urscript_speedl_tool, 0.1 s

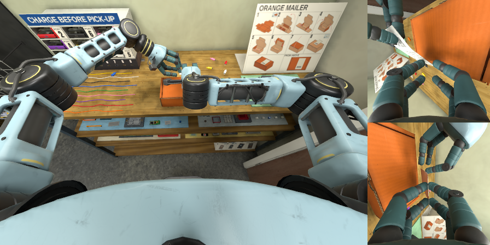R 21 344 411, -4 47 88, -2 -88 47, 0, tips 19 -7 131, 19 5 131, -19 6 131, -19 -6 131. L -31 381 484, 74 67 1, -67 74 6, 14, tips 18 15 131, 19 -15 131, -19 -15 131, -19 15 131. Base. Camera 1350, 0 88 48, 100 0 0

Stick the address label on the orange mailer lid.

speedl(in_tool([-0.010, 0.000, -0.001, 0.00, 0.00, 0.00]), a=5) # right
rq_move(255) # right
set_thumb([0.000, 0.000, 0.000]) # right
set_index([0.000, 0.000, 0.000]) # right
set_middle([0.000, 0.000, 0.000]) # right
set_ring([0.000, 0.000, 0.000]) # right
speedl(in_tool([0.000, 0.000, 0.000, 0.00, 0.00, 0.00]), a=5) # left
rq_move(224) # left
set_thumb([0.000, 0.000, 0.000]) # left
set_index([0.000, 0.000, 0.000]) # left
set_middle([0.000, 0.000, 0.000]) # left
set_ring([0.000, 0.000, 0.000]) # left
set_base([0.000, 0.000, 0.00])
